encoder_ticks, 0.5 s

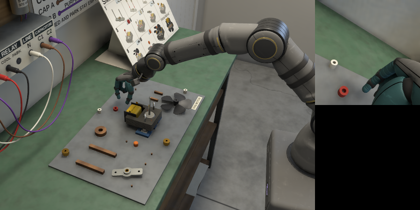R joints 9 44 0 76 -6 22 25, 659 -81 907, 7 16 -98, 90 -44 0, 16, tips 12 20 105, 13 59 106, 5 36 62. Torso joints 531. Base. Camera 339 749 1608, 18 -75 -63, -96 -26 3
2149,2546,2046,2918,1978,2297,2336,16,12,20,105,13,59,106,5,36,62,531,0,0,2048

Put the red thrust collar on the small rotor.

2116,2613,2028,2851,1975,2299,2364,16,13,19,105,13,60,106,5,36,62,531,0,0,2048
